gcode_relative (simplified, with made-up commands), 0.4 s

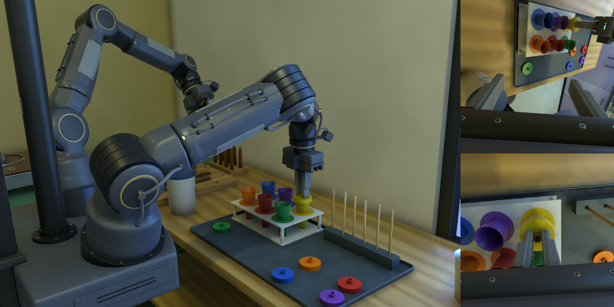R 605 -79 914, 1 -1 -100, 0 -100 1, 12. L 519 231 1058, 1 -65 -76, 0 -76 65, 91. Base. Camera -244 -947 1380, 55 78 -28, 81 -58 -4

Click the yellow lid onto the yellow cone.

T1 G91 G1 X-0.1 Y-0.3 Z18.1 A0.0 B0.0 C0.0 S0.0
T2 G91 G1 X-0.2 Y-0.1 Z0.1
